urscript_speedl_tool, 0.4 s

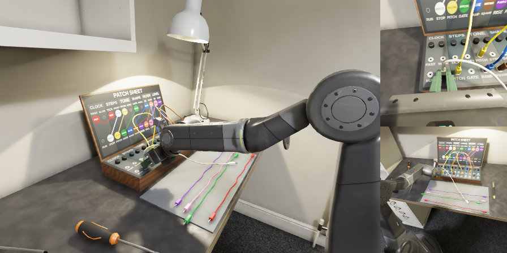R -136 365 626, -64 68 36, 49 0 87, 10. Camera 1183, 2 33 94, 100 -5 0

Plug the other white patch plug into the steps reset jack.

speedl(in_tool([0.000, 0.000, -0.032, 0.00, 0.00, 0.00]), a=5)
rq_move(197)
